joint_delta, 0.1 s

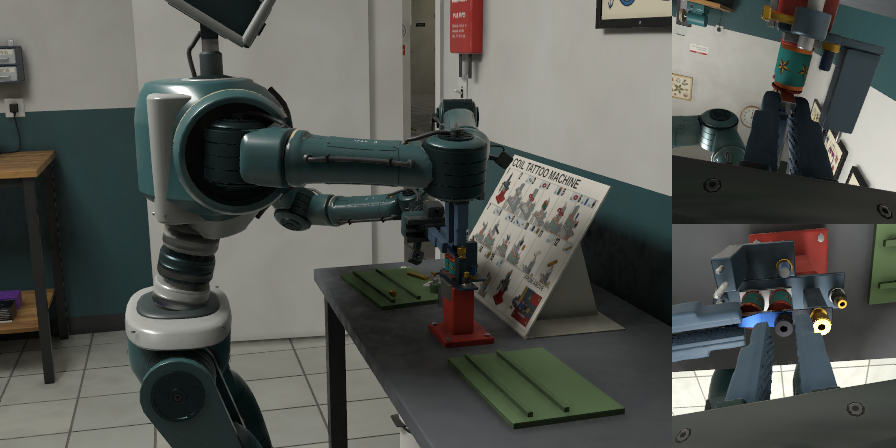R joints 86 26 -81 101 -92 98 -115, 434 -67 1031, 0 -1 -100, 17 -99 1, 18. L joints 35 34 -49 100 -65 47 -68, 433 -23 1006, 1 -99 -17, 100 1 0, 9. Torso joints 443. Base. Camera -25 -1442 1379, 17 96 -22, 98 -18 -3

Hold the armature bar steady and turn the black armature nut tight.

R502498497496503500214500 L500500500500500500500497
